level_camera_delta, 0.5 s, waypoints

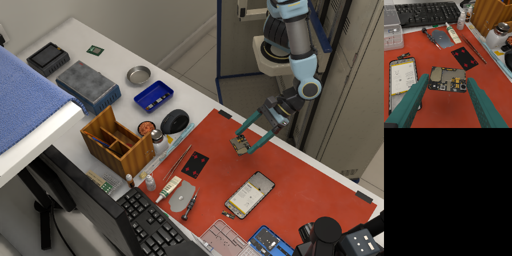R 114 1012 672, -69 66 -31, -41 -1 91, 63. Camera 1892, -4 81 58, 100 5 0

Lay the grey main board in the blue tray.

R373498614500565499496
